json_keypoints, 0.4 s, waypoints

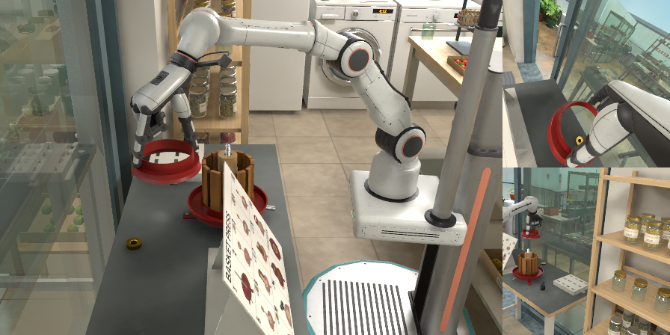R 676 421 304, -7 10 -99, 74 67 2, 88, tips 21 -8 177, 22 138 179, 9 64 89, -14 60 80, -31 60 72. Base. Camera 388 1469 870, 7 -87 -49, -99 -10 2
{"arm": {"points": [684.6, 409.4, 423.5, 636.4, 385.3, 303.5, 716.2, 457.5, 305.2], "thumb": [21.2, -7.9, 177.3], "index": [21.7, 138.4, 179.2], "middle": [9.1, 63.6, 88.8], "ring": [-14.4, 60.3, 79.9], "little": [-31.3, 59.7, 72.0]}, "base": [0.0, 0.0, 0.000]}

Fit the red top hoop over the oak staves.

{"arm": {"points": [600.6, 274.7, 465.9, 554.8, 261.9, 346.4, 632.9, 311.7, 347.0], "thumb": [21.2, 9.4, 180.3], "index": [22.0, 122.0, 181.9], "middle": [9.1, 63.6, 88.7], "ring": [-14.7, 60.7, 79.8], "little": [-30.8, 59.6, 71.9]}}
